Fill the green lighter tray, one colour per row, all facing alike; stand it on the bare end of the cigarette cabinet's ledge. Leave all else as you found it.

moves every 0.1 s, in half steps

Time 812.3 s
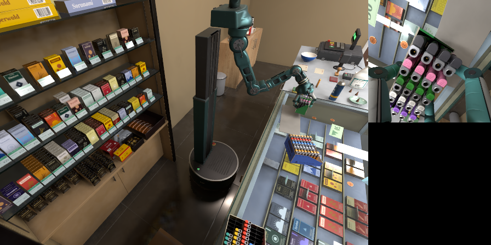C542 R688692493513599490425517564070t500446652i533519651m467519651e612673520

R401488471500540502500
R398488475498542502500
R397488481498542502500
R399488487500542502500
R410490492500538502500
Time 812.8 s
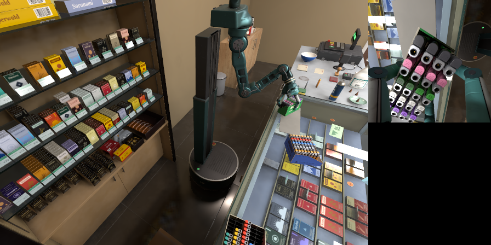C542 R661689487508599485455517588070t500446652i533519651m467519651e599677521

R426490496500532502500
R448494498500522502500
R468496500500514502500
hold
R498498502
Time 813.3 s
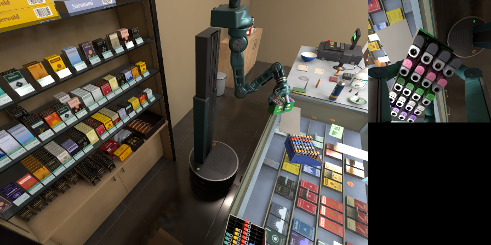C542 R648688487505599484472516595070t500446652i533519651m467519651e593679522

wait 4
R498498500
hold
R498498500
hold
hold
B499500498
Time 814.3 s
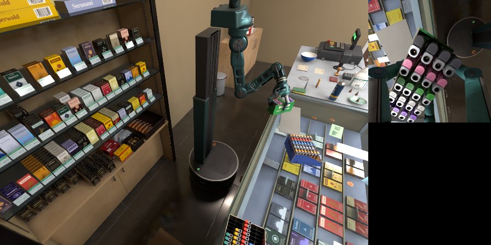C542 R648688487505599484472516595070t500446652i533519651m467519651e593679522

B498500492
B495500482
B492500471
R496498500 B490500462
B488501454
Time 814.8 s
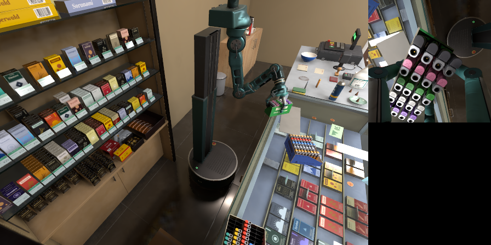C542 R643688482503599484478516596070t500446652i533519651m467519651e589679522

B485501447
B483501440
B482501434
R498496502 B481501429
R498496500 B479501425
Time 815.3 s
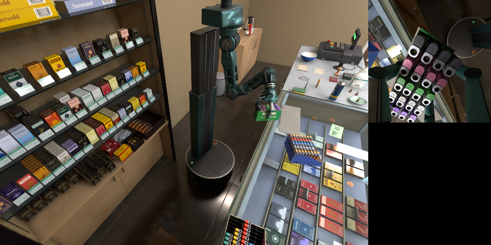C542 R622688470500599484499516599070t500446652i533519651m467519651e578679521

B478502421
B478502419
B478502420
B478502421
B478502422
